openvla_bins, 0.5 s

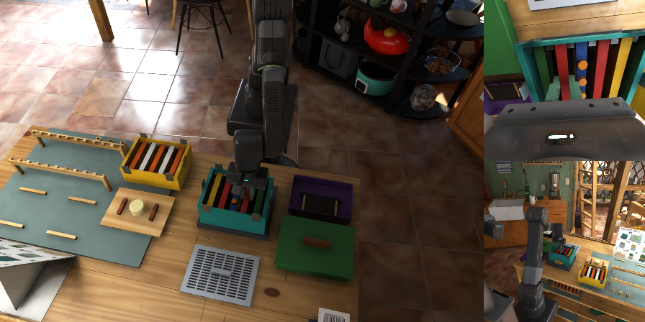R 17 102 1073, 1 64 77, -97 -16 15, 17. Base. Camera 1893, -1 -64 -77

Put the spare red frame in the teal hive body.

129 132 132 128 128 128 0 128 128 128
